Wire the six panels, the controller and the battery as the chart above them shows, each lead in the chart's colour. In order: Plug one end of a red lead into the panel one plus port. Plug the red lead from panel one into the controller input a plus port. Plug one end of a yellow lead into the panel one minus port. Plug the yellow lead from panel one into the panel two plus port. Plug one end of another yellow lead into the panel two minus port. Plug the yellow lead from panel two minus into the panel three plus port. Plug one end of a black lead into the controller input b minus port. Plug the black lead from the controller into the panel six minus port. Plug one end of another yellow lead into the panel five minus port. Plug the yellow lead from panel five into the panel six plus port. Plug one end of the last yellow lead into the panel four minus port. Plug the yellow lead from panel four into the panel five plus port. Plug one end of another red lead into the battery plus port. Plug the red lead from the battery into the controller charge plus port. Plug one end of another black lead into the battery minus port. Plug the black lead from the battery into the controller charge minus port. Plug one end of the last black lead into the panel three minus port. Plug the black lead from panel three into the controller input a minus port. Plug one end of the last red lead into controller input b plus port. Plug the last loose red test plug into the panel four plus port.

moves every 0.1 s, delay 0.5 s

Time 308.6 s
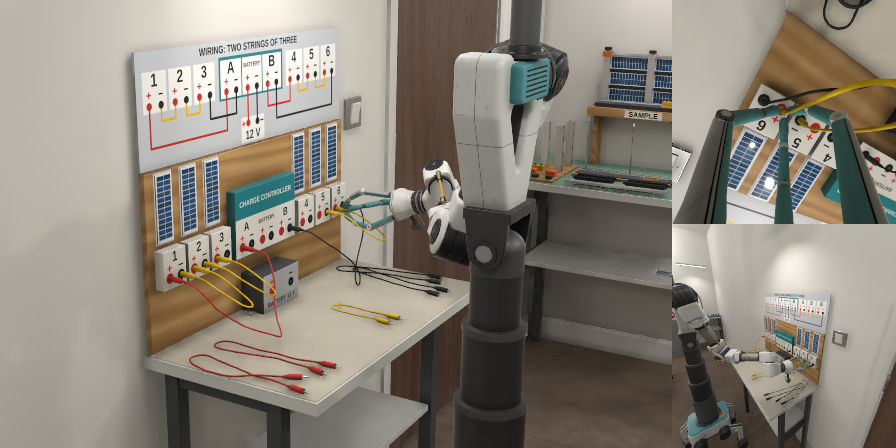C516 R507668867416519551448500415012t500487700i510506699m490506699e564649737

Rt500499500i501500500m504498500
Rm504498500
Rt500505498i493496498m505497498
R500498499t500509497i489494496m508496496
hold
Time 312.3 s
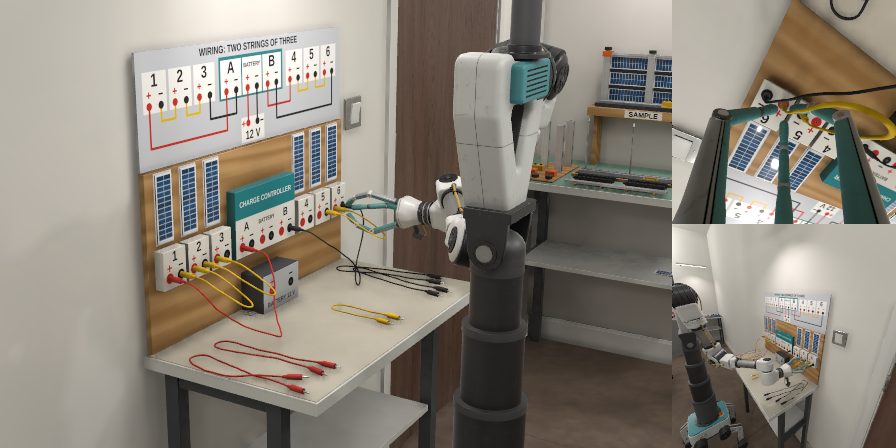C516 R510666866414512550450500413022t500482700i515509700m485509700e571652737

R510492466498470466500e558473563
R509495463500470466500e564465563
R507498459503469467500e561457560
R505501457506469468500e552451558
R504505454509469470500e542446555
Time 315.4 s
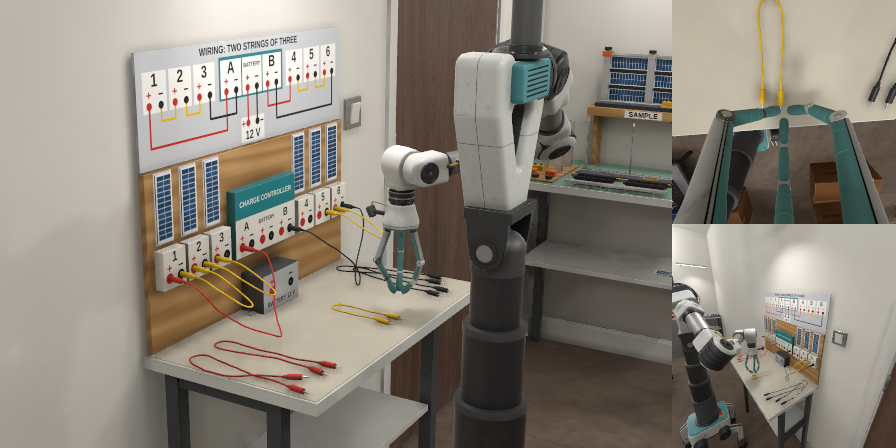C516 R534690778499600500592500540012t500488700i511506699m489506699e621605804

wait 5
R500497499500508500500
R500496499500517500500
R501494498500529500500
R501494498500537500500
R500493499500542500500
R500495499500544500500
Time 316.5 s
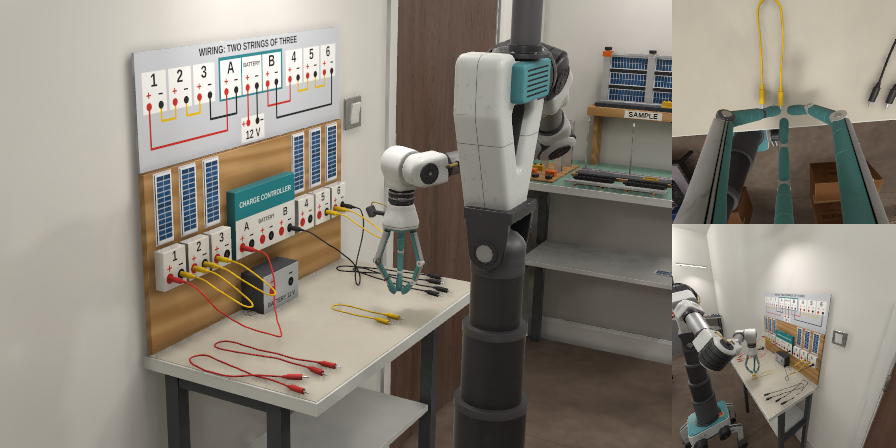C516 R534690778500600500592500540012t500488700i511506699m489506699e621605803

R500495500500545500500
R500496499500545500500
R501496499500545500500e505511491
R500497499500545500500
R500497500500545500500
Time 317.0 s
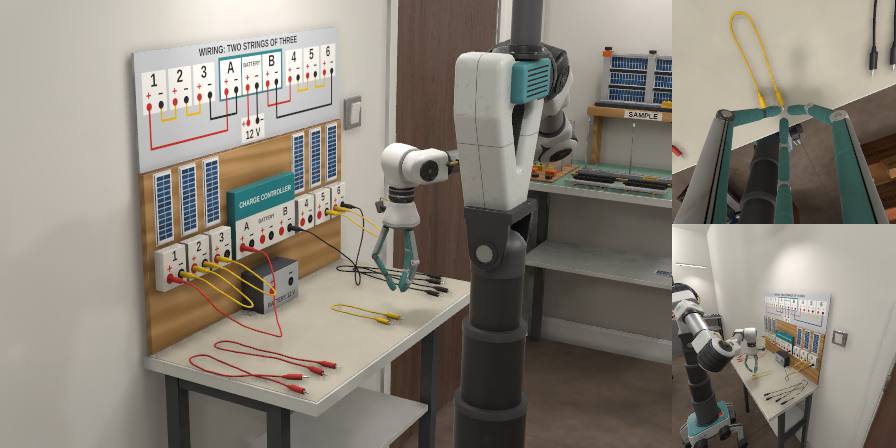C516 R535689778500600500600500500012t500488700i511506699m489506699e622607802

R500497500500545500500
R500498500500545499500
R501498499500545499500e504514487
R500499499500545500500
R501499500501545500500
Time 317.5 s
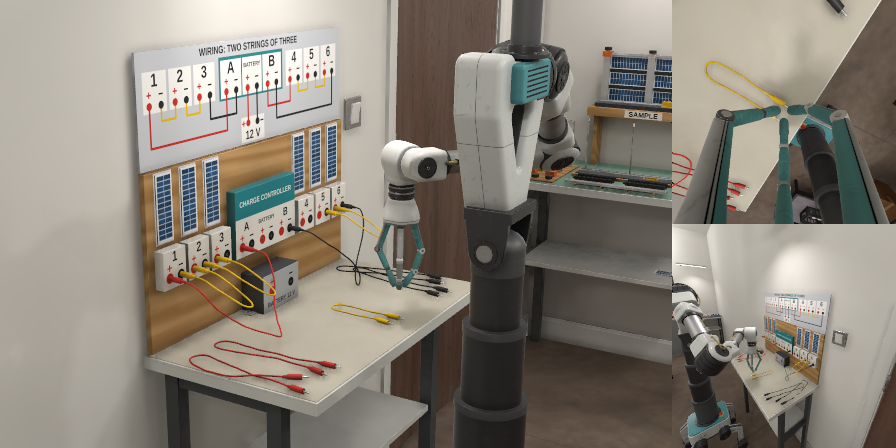C516 R535687778500600500578500438012t500488700i511506699m489506699e623611799

R501499500501544500500
R501499500501544500500e503518481
R500499500500545500500
R500500499500545500500
R501500500500545500500
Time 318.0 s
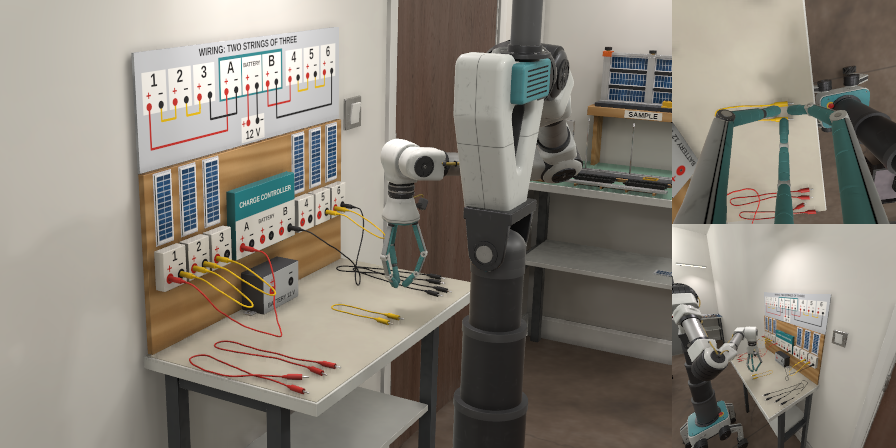C516 R535687779500600500523500403012t500488700i511506699m489506699e624617794

R501500500500545500500e501510488
R501500500500545499500e501506492
R500500500500545499500e501500499
R500500500500545500500e502497502
R500500500501544500500e503498501
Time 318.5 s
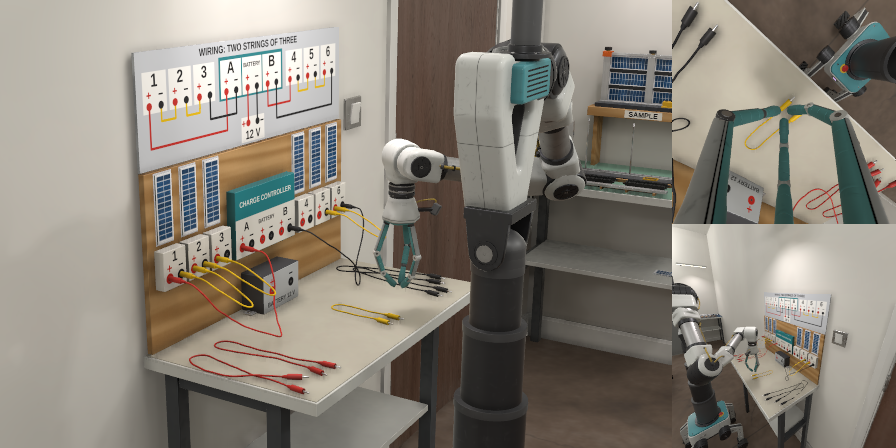C516 R535687779500600500457500410012t500488700i511506699m489506699e625626786

R501500499501544500500e503498501
R501500499500545500500e503501498
R500500499500545500500e503500499
R500500500500545500500e503502497
R500501500500545500500e503500498
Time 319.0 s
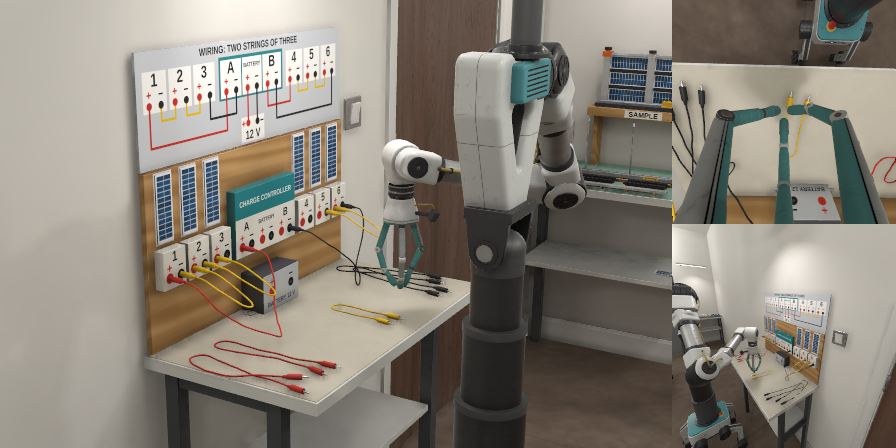C516 R535687780500600500410500456012t500488700i511506699m489506699e625629782

R501501500500545500500e503502496
R501501500500545500500e503501497
R501501499500545500500e503502496
R500501500500545500500e503501497
R500501500500545500500e502502496
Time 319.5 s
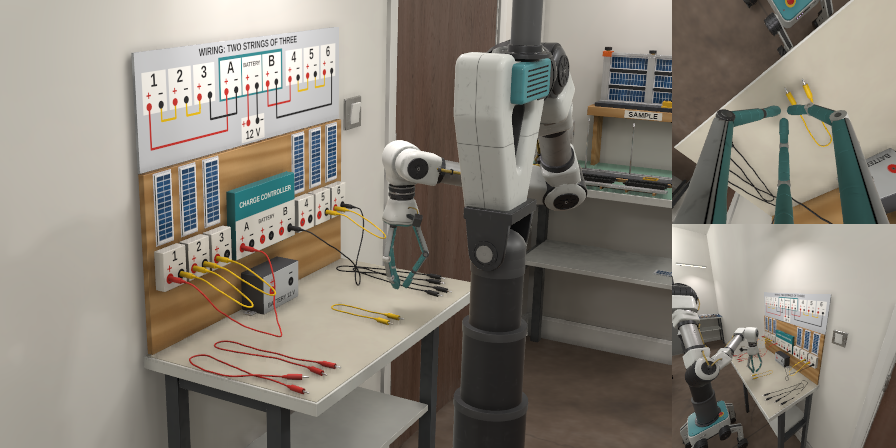C516 R535688780500600500402500520012t500488700i511506699m489506699e625629781

R500501500501545500500e502501497
R501501499501545500500e503500498
R501500499500544500500e503497501
R500500499500544500500e503501498
R500500500500545500500e502500499
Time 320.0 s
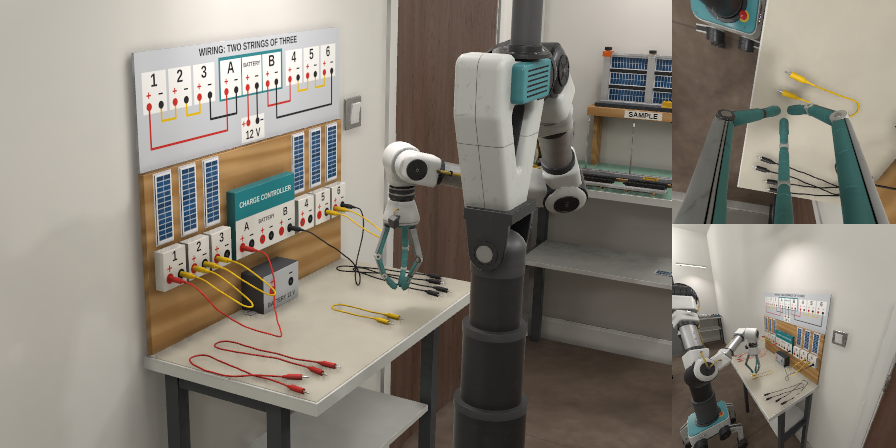C516 R535689781500600499436501577012t500488700i511506699m489506699e625631780

R500501499500544500500e502504494
R500500499500541500500e503500498
R501500499500535500500e503501497
R500500500501527500500
R500500499501519500500
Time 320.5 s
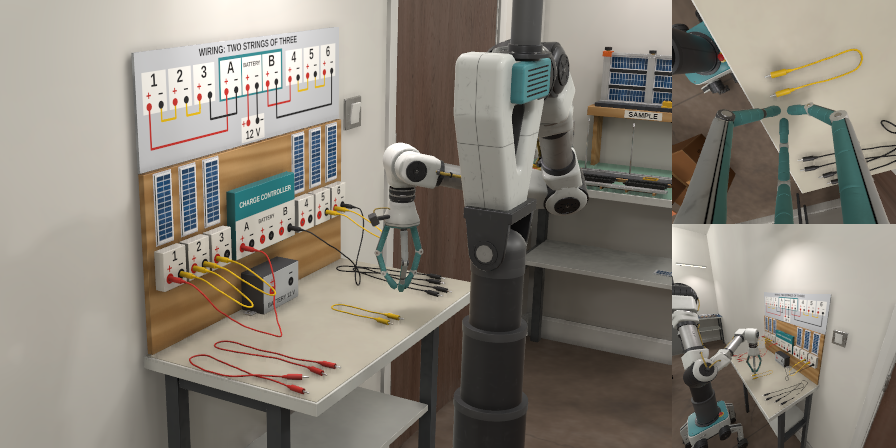C516 R535689781500600500497500600012t500488700i511506699m489506699e625631779

R500499498500511500500
R500499498500505500500
hold
hold
hold
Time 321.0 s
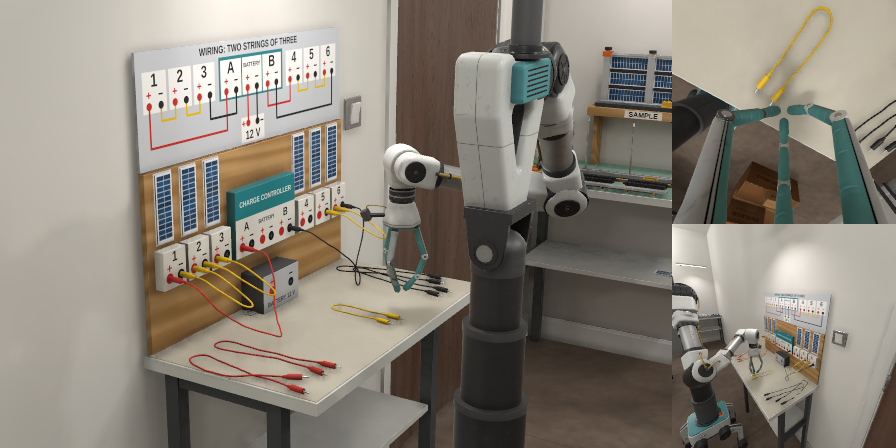C516 R535690781500600500552500586012t500488700i511506699m489506699e625633777

R492512499
R484524499500501500500
R481534499
R483534499e489507495
R491528499
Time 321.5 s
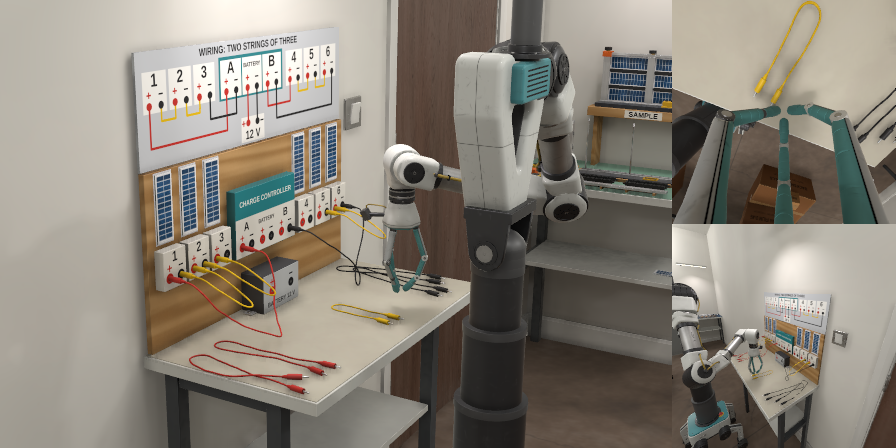C516 R535690781500600500560500580012t500488700i511506699m489506699e625634775

R496518499501500501500
R499512499
R500509499
hold
Ri497499500m502498500
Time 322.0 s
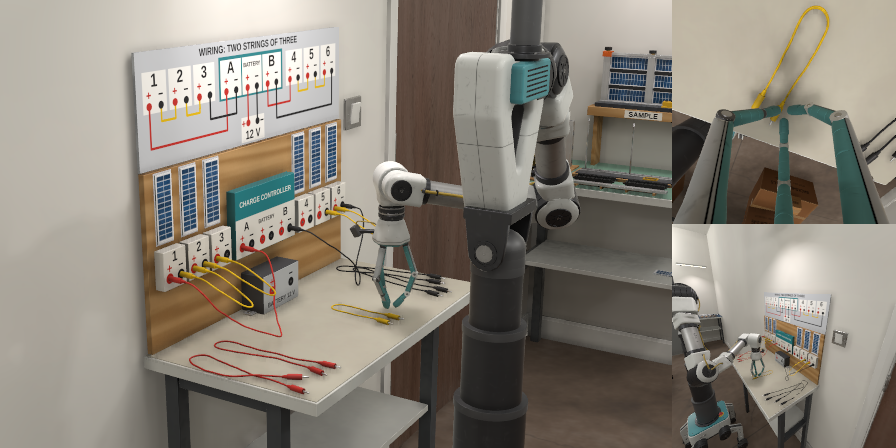C516 R529702781501600499560500580012t500488700i511506699m489506699e620637773

Ri496498500m500499500
Ri496498500
Ri496498500
Ri496498500
Ri495497500
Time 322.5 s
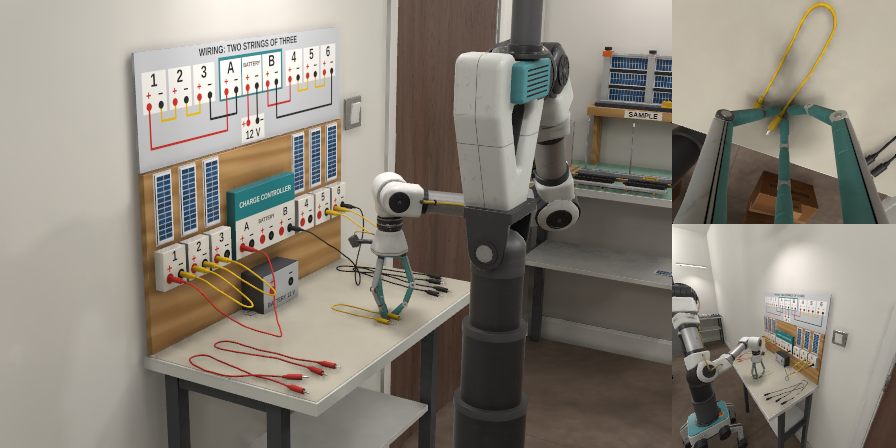C516 R529707782500600500560500580013t500487700i511506699m489507699e619638772

hold
Ri499499500
R501500497t500505498i494496497m506497498
Rt500510497i489494495m511494496
Ri489493495
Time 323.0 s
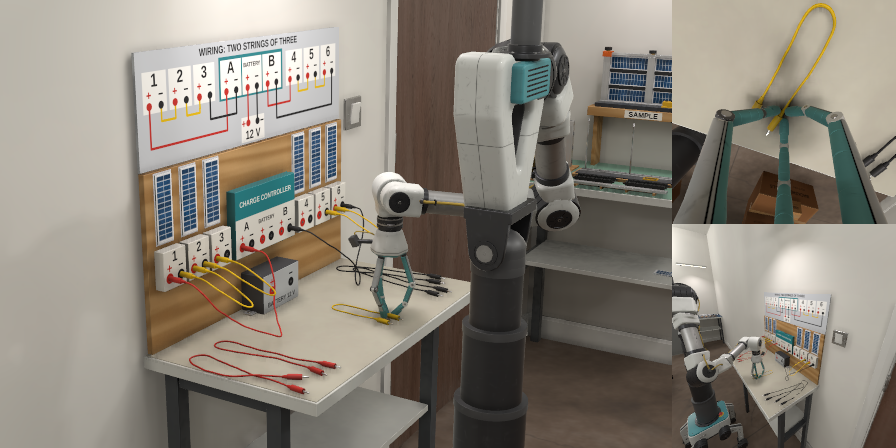C516 R528706782500600500560500580010t500487700i507504700m489507700e619638772

Rt500507498i492494497m506495498
Ri494495497m503496498
R500498499
R500497499
R500495499m503496499
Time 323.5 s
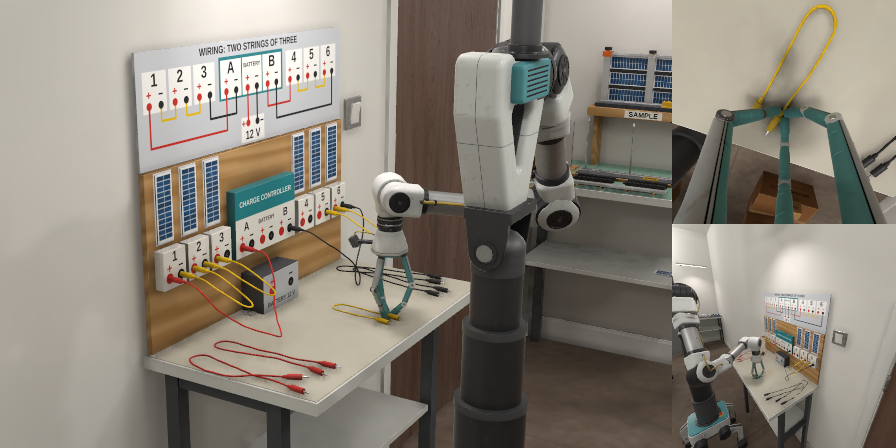C516 R529707782500600500560500580003t500489699i504504699m494505698e619638772

R500492499
R500488499
R500483499
R501478500
R502473503500498500500
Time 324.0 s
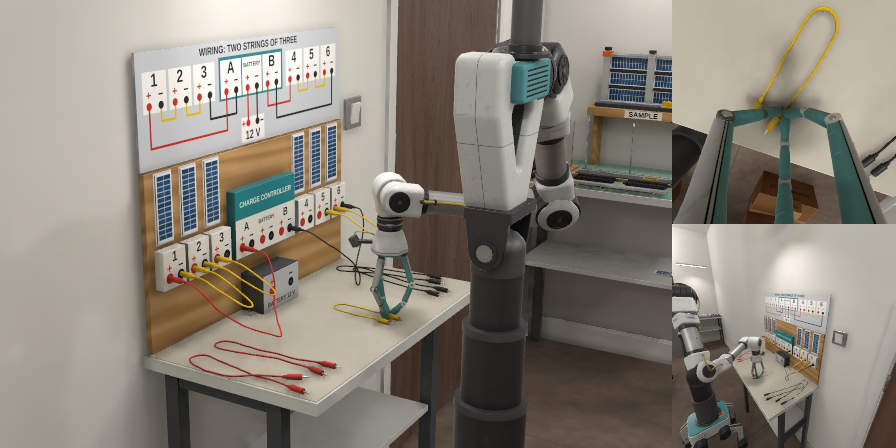C516 R529706781500600500561500580003t500489699i504504699m494505698e619638772

R502467507500491499500e501487519
R501462511500482499500e501473537
R499459515500472499500e500462548
R496457519499464499500e498452555
R495459521499459499500e495450552
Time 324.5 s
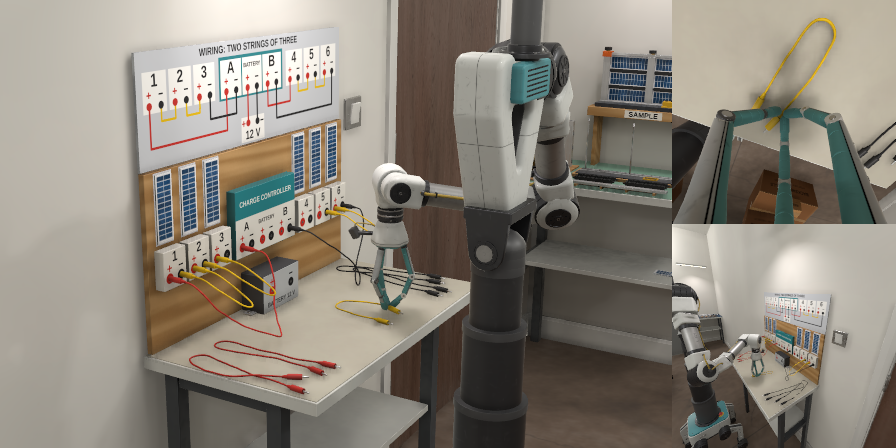C516 R529699782500600500560500580003t500489699i504504699m494505698e619637773

R493462522499457498500e492455544
R492466522499456498500
R490469522500455498500
R489472523500455499500
R488474523500455499500i493494497m504496498
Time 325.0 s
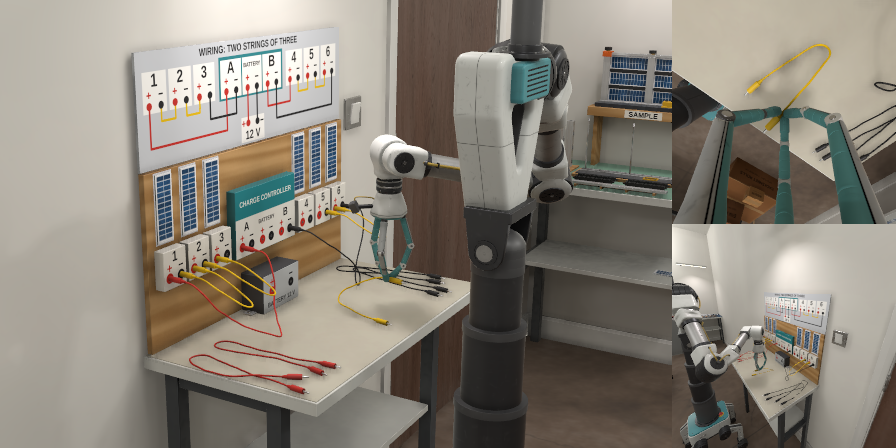C516 R528684788501600500529499596003t500489699i504504699m494505698e618627787

R487476523500455499500t500507498i492493497m506496498
R486479523501455499500i493494497m504496498
R486481523502455499500i492494496m506496497
R486483522502455499500t500506498i494495497m503497498
R486485522502455499500
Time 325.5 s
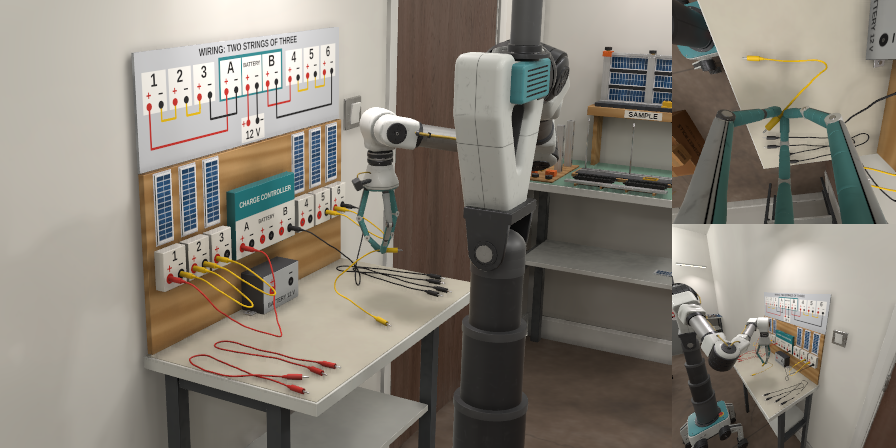C516 R524671798503600501464500593003t500489699i504504699m494505698e613611802

R485487523502455499500
R484488523502455500500
R484489523502455500500
R484491523503454500500
R484494523503454500500
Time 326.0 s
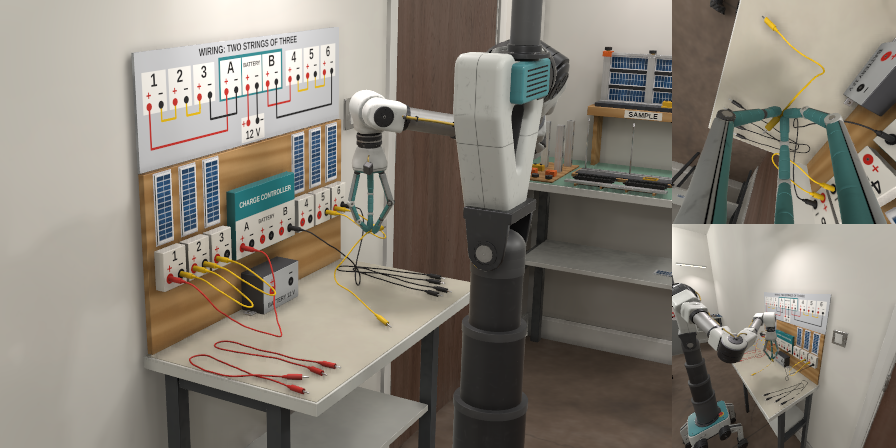C516 R518663809503600505414500551003t500489699i503504699m494505698e607604807

R483496524502454501500
R482498524502455501500
R481501524502455501500
R480505524502455501500
R480509523502458502500
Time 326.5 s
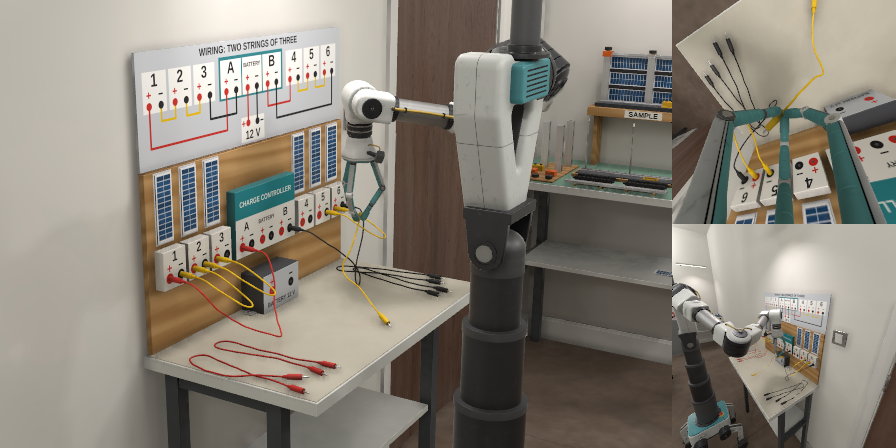C516 R511659820499600508401500486003t500489699i503504699m494505698e603599811

R480513522501463502500
R481517517501473501500e483508497
R483517513501485501500e482512495
R488515508e487511495
Re494506497
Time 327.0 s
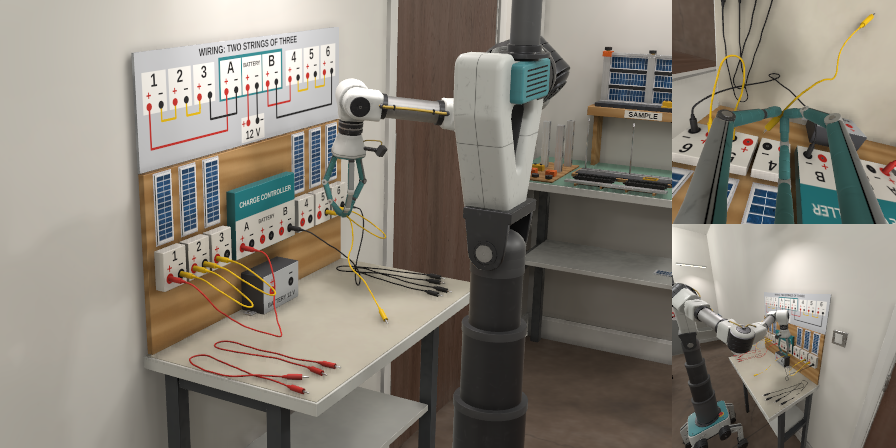C516 R502660831493599507431500428003t500489699i503504699m494505698e599596812

hold
R500499499
hold
hold
hold
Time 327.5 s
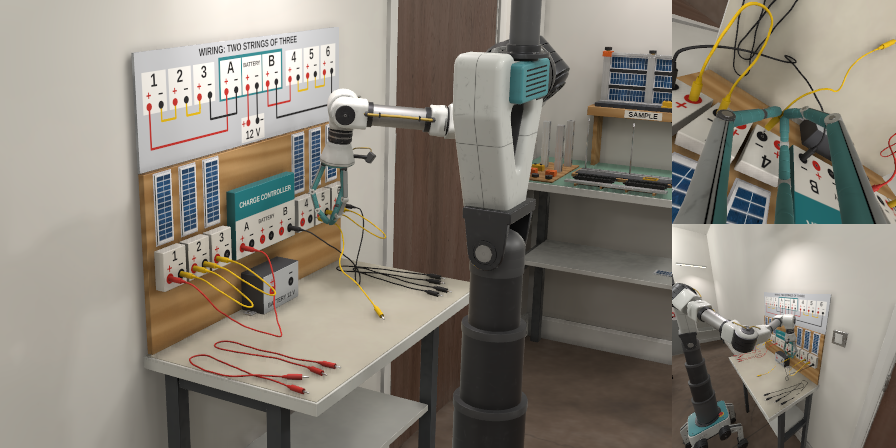C516 R495667838489599505456500410003t500489699i503504699m494505698e592599811

hold
R500499499500493500500
R498500501500488500500
R497500502500489500500
R496499502
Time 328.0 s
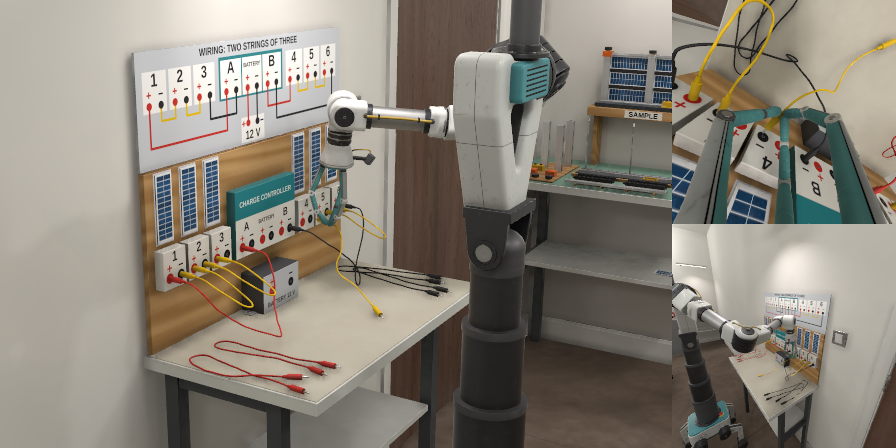C516 R495667838489599505456500410003t500489699i503504699m494505698e592600811

R496499501
R496498501
R496499501
R496498500
hold
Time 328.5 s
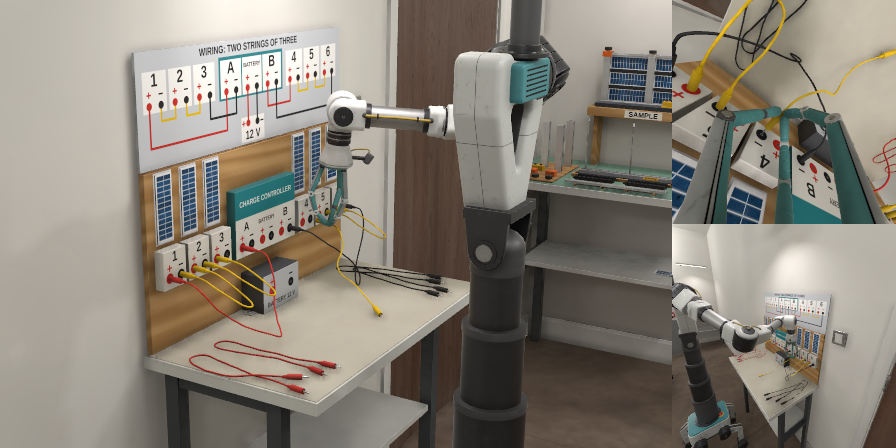C516 R494668839489599504465500406003t500489699i503504699m494505698e591599811

hold
hold
Rt500507498i492493496m505496498
Rt500508498i491493496m506495498
R500498499501500501500t500510496i488491494m509494496
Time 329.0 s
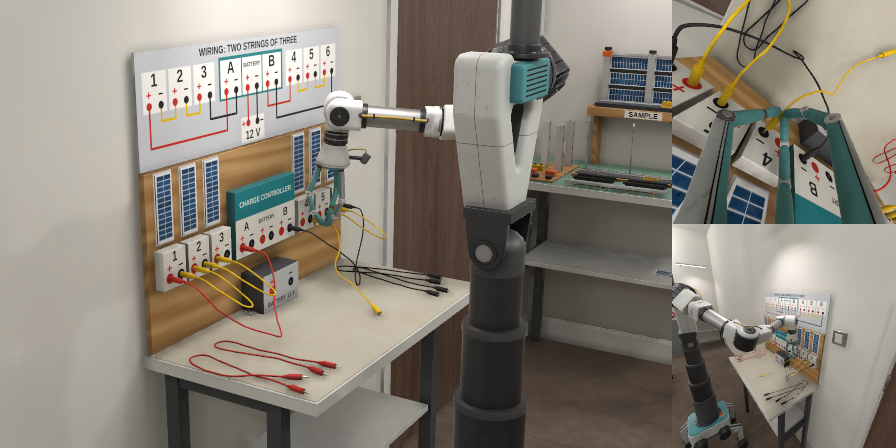C516 R492668840489599504466500406003t500489699i503504699m494505698e589599811

R500498500502500505500t500516494i481487490m516490493
R500497500504500509500t500518493i479486489m518489491
R499496500505500512500
R499496500505500512500
R497496501504500510500t500511496i484488492m511492495
R496497501
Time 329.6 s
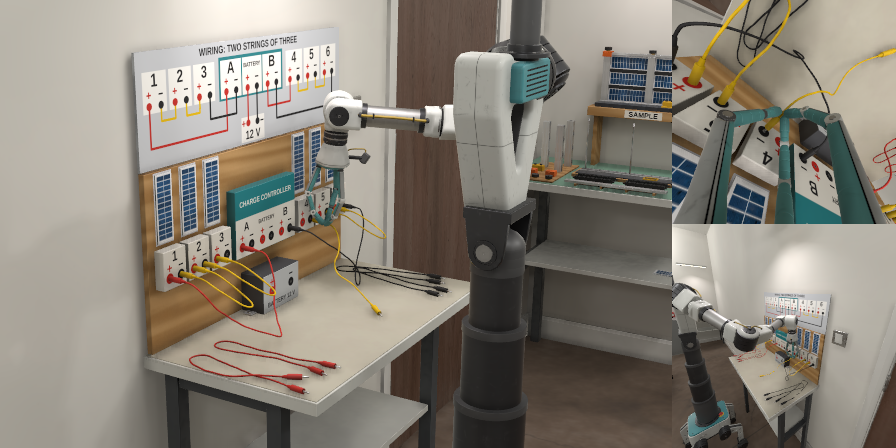C516 R492668839488599504466500406002t500490699i503504699m494504698e589599811

R498498500t500505499i490492496m504496499
R501499498501500502500t500503499i492494496m502498499
R502499498501500503500t500501500i495496497m500499500
R502499498502500505500t500498501i502500499m497501501
R504500498503500510500t500496501i506503500m494503502
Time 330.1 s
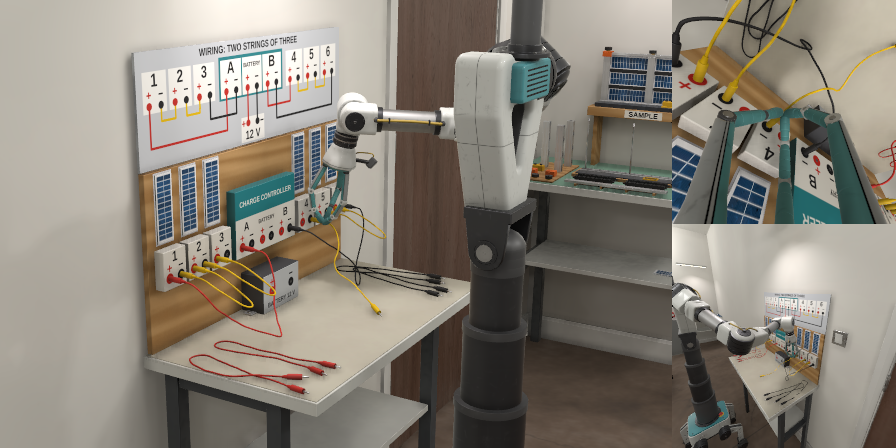C516 R491667840475596510466500406000t500492698i504504700m496504697e598599811

R505501497506500516500t500495501
R507503498510502524500t500495502
R508505497512505530500i503501500e561492488
R507505495513505532500
R505505493513505532500t500501500i502500501
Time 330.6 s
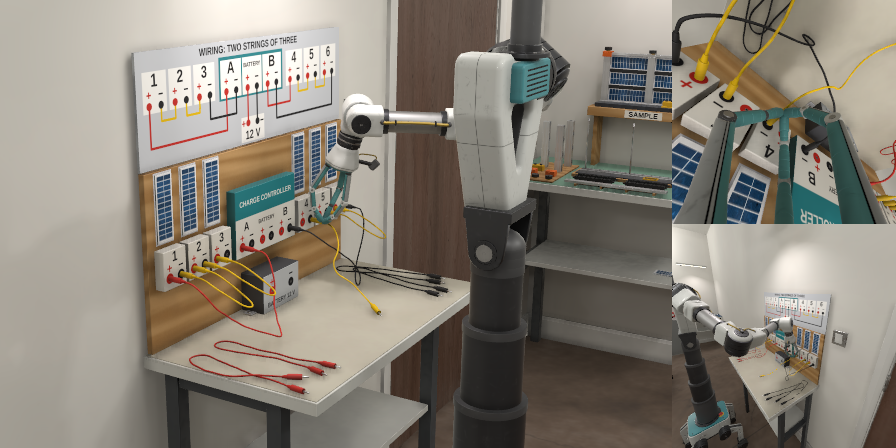C516 R491666840470595511466500406000t500492698i505503699m495503697e602599811

R503506491513504530500
R502507492513504529500i501499501
R504507494513504528500i500499500
R506508496513505526500t500501499i499499500
R507509498513506524500
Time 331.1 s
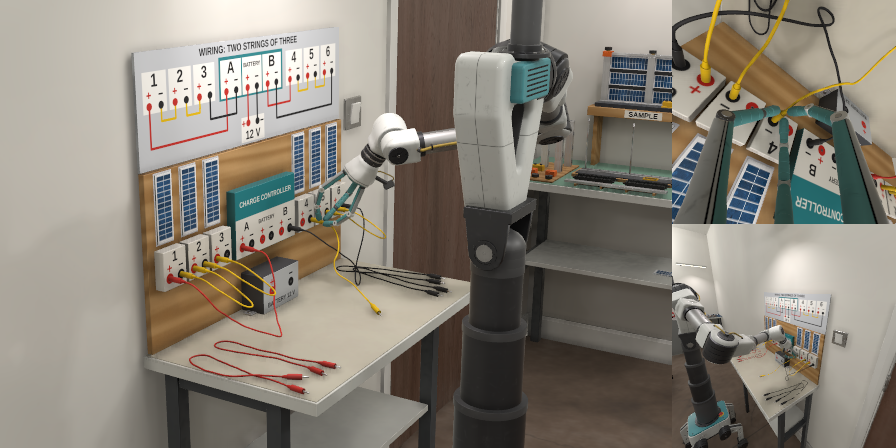C516 R491667841442577526461501408012t500487700i510507699m490506699e623597807

R506509499513506523500
R505510499513506521500
R503510498512506519500
R501508497509505515500i500499499
R499504498
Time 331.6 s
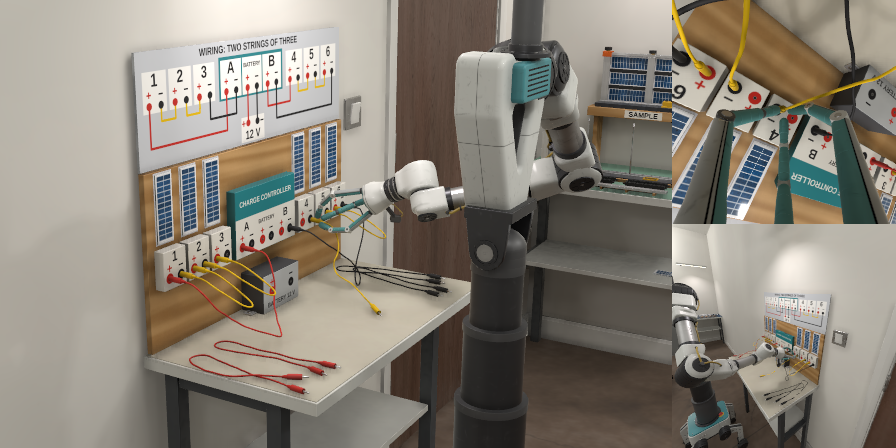C516 R490666840418541540456500410013t500487700i511506700m490506699e634624782

R499501499503501505500t500504500m504498500
hold
R501499500t500504500m504498500
R500498499500500500500t500498500m504498500
Rm504497500
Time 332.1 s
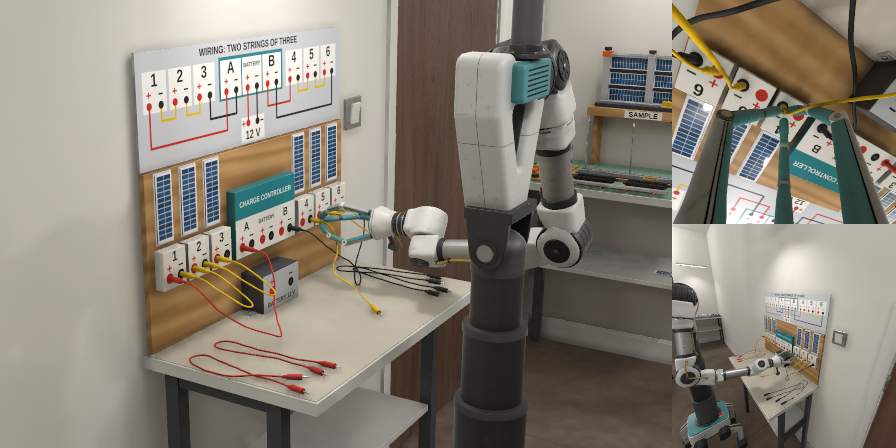C516 R491668841414508551449501414011t500488699i510506700m490506699e616651740

Rt500503499i497498499m503498498
Rt500509497i492495497m508495496
hold
R500498500i493496497
Rt500508498i492495497m508495497
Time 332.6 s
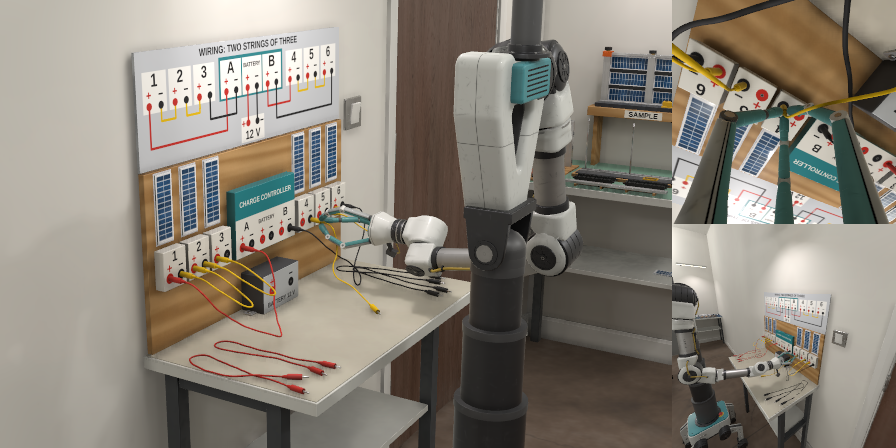C516 R491668841414503552448500414007t500490699i510506699m494504700e612653736

R499497501t500509497i490494496m510494496
R497497501t500510497i489493496m511493495
R496497502t500511496i488492495m512492494
R494498503i486491494m513492494
R492498504t500512495i485490493m514491493
R491498505t500513495i484489493m515490493
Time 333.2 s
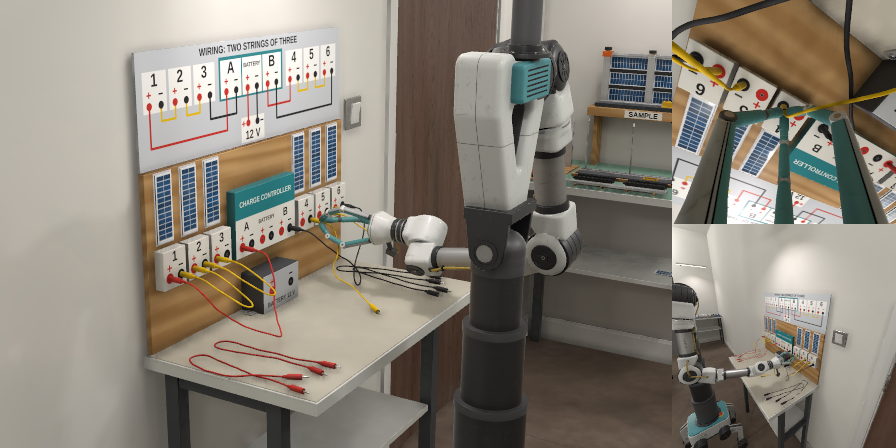C516 R491668841414504552448500414002t500493698i508506698m496503698e612653736

R489499506t500514494i483488492m516490492
R489499506t500515494i481488491m518489491
R488500506
R487500507
R486500508i482488493m516489493
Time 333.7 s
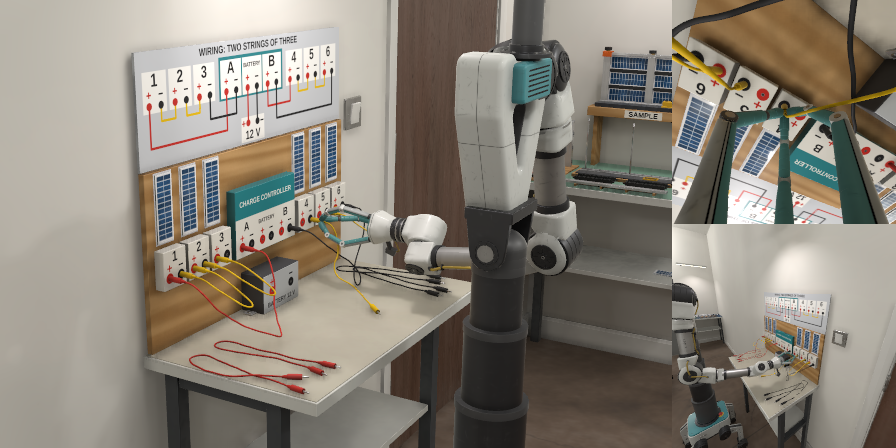C516 R491668841414503552448500414001t500494698i508506698m497502698e611653737

Rt500509497i488492496m510493496
Rt500504500i494495499m504496500
hold
hold
hold
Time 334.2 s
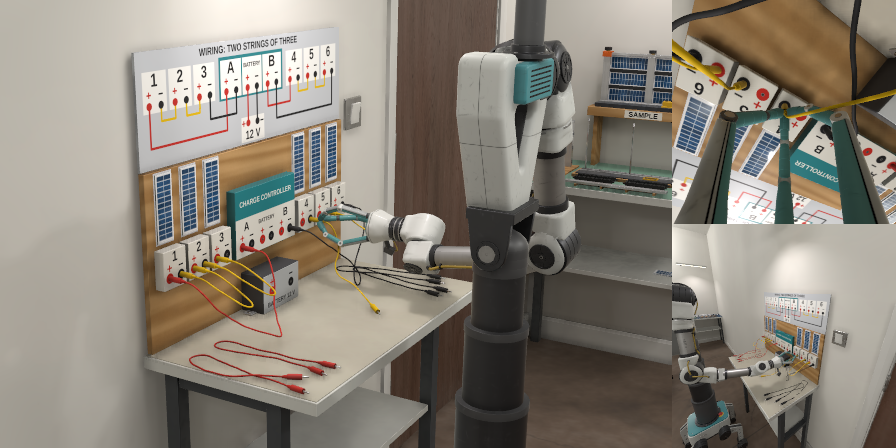C516 R490667842414503552448500414000t500494698i508506697m498503697e610653738

R492501503
R498501499
R500501497
R502501497m506496498
R502501497t500502499i497497499m502498499
R503500496t500496500i502500500m495503500
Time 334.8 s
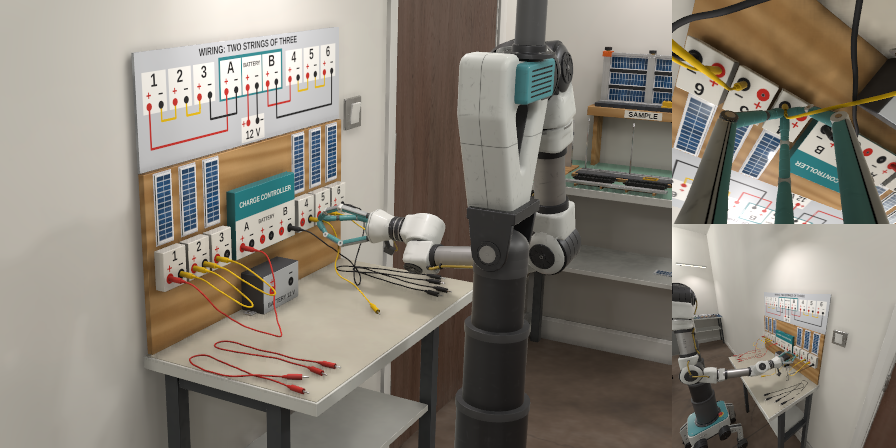C516 R490667842414504552448500414001t500494698i508507698m497503697e610653738

R505499495t500492500i506502501m491505501
R507497494499501499500t500492500m491506501
R509491493496502494500i505502501m494504501
R509485492492505488500
R509481489488512483500i501500500m499500500
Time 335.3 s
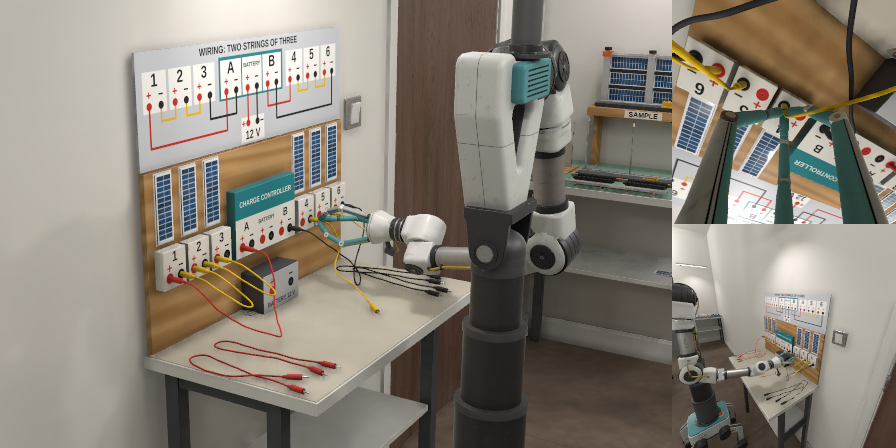C516 R490668841414503552448501414002t500493699i508506699m496503699e611653737

R509481485485519481500e534479544
R509483482483524480500e504492529
R509485481481528480500e470508510
R508488480478530481500e440517498
R507490480475533482500
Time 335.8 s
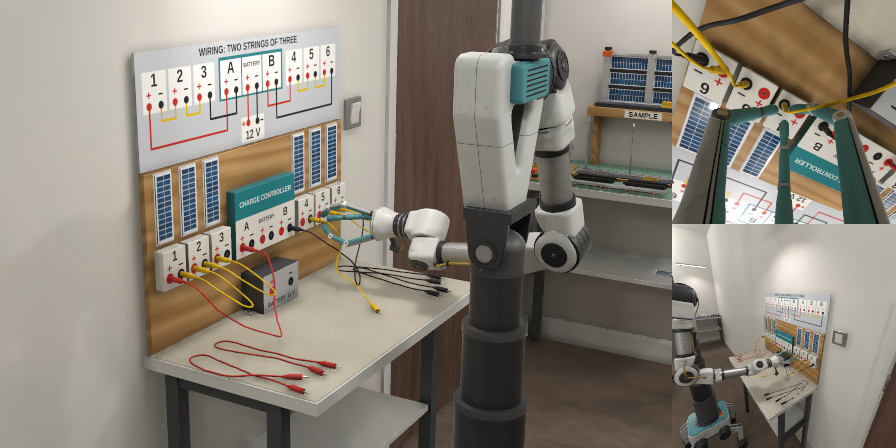C516 R493667840416511553446500416020t500483699i514508700m486508700e619650739

R507491480473534485500
R507493482472535488500
R508495483472536491500
R508496484472536493500
R509498485472537496500
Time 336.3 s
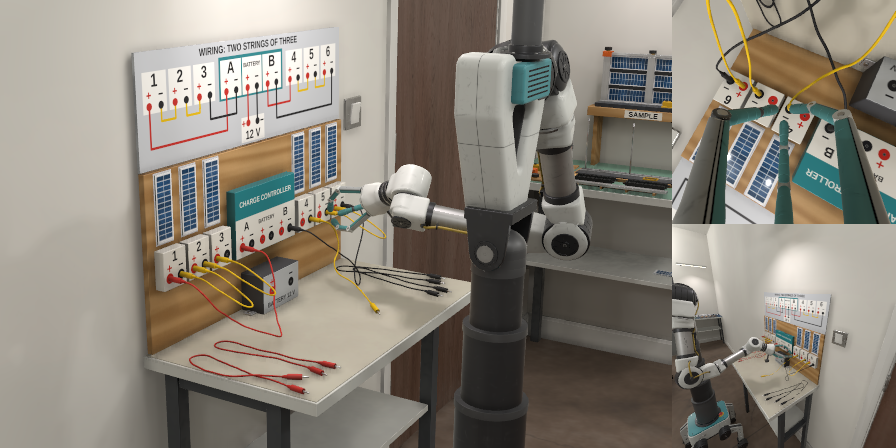C516 R499662835446546570421500439020t500483699i515508700m486508700e618649749

R510500486472537500500e415480487
R511501487473537503500e411473472
R512503486474537506500e407463463
R512506485475536508500e413455466
R514509484476536511500e426453476
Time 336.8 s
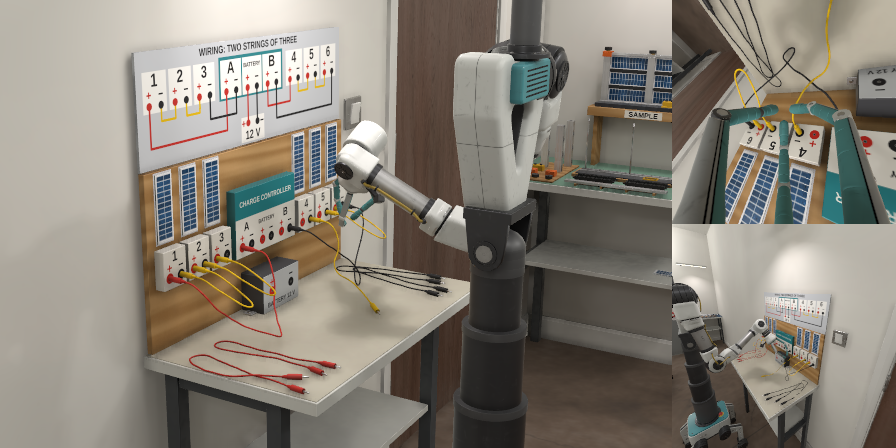C516 R505662828490579560401499486020t500483699i515508700m486508700e579651746

R515511483480537512500t500504500i496498500m503498500e444459485
R516512481486539510500t500503499i494497498m505497498e465471487
R516513480492542506500t500500501i499499500m501499500
R516513479497544503500t500501500i497499499m503499499e494495481
R515515478499545501500t500508498i490495497m510495497e507507481
